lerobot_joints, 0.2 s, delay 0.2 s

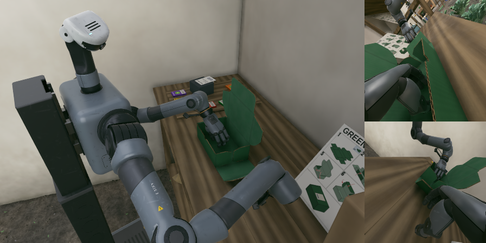R joints -15 68 10 108 109 -69 -75, 437 -391 859, 16 9 -98, 25 96 13, 52, tips 16 13 124, 27 81 125, 6 82 125, -16 81 121. L joints 27 13 -34 102 47 -77 -45, 522 -55 841, 20 -5 -98, 2 100 -4, 40, tips 16 -18 124, 26 -75 125, 6 -74 124, -15 -75 121. Torso joints 636. Base. Camera -69 -776 1613, 41 71 -57, 85 -53 -6
{"right_j1.pos": -14.5, "right_j2.pos": 68.2, "right_j3.pos": 9.9, "right_j4.pos": 108.4, "right_j5.pos": 108.5, "right_j6.pos": -69.3, "right_j7.pos": -75.2, "right_grip.pos": 54, "right_thumb_x.pos": 16.4, "right_thumb_y.pos": 12.6, "right_thumb_z.pos": 123.9, "right_index_x.pos": 26.6, "right_index_y.pos": 80.8, "right_index_z.pos": 124.7, "right_middle_x.pos": 5.6, "right_middle_y.pos": 81.9, "right_middle_z.pos": 125.1, "right_ring_x.pos": -15.7, "right_ring_y.pos": 81.3, "right_ring_z.pos": 121.3, "left_j1.pos": 26.7, "left_j2.pos": 12.8, "left_j3.pos": -34.3, "left_j4.pos": 101.7, "left_j5.pos": 47.2, "left_j6.pos": -77.1, "left_j7.pos": -45.0, "left_grip.pos": 41, "left_thumb_x.pos": 16.4, "left_thumb_y.pos": -18.3, "left_thumb_z.pos": 123.9, "left_index_x.pos": 26.1, "left_index_y.pos": -74.8, "left_index_z.pos": 124.6, "left_middle_x.pos": 5.6, "left_middle_y.pos": -74.3, "left_middle_z.pos": 124.5, "left_ring_x.pos": -15.1, "left_ring_y.pos": -75.2, "left_ring_z.pos": 121.0, "t1.pos": 636.5, "forward.pos": 0.0, "left.pos": 0.0, "turn_left.pos": 0.0}

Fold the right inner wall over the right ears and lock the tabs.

{"right_j1.pos": -10.1, "right_j2.pos": 61.1, "right_j3.pos": 12.1, "right_j4.pos": 103.9, "right_j5.pos": 120.0, "right_j6.pos": -75.1, "right_j7.pos": -78.9, "right_grip.pos": 55, "right_thumb_x.pos": 16.3, "right_thumb_y.pos": 12.7, "right_thumb_z.pos": 123.3, "right_index_x.pos": 26.2, "right_index_y.pos": 80.5, "right_index_z.pos": 124.7, "right_middle_x.pos": 5.6, "right_middle_y.pos": 83.8, "right_middle_z.pos": 124.1, "right_ring_x.pos": -15.8, "right_ring_y.pos": 81.1, "right_ring_z.pos": 121.3, "left_j1.pos": 26.3, "left_j2.pos": 12.6, "left_j3.pos": -34.2, "left_j4.pos": 100.5, "left_j5.pos": 48.1, "left_j6.pos": -76.0, "left_j7.pos": -46.1, "left_grip.pos": 25, "left_thumb_x.pos": 19.4, "left_thumb_y.pos": -24.4, "left_thumb_z.pos": 123.7, "left_index_x.pos": 26.4, "left_index_y.pos": -74.8, "left_index_z.pos": 124.6, "left_middle_x.pos": 5.6, "left_middle_y.pos": -73.6, "left_middle_z.pos": 124.4, "left_ring_x.pos": -15.5, "left_ring_y.pos": -75.2, "left_ring_z.pos": 120.9, "t1.pos": 635.8, "forward.pos": 0.0, "left.pos": 0.0, "turn_left.pos": 0.1}
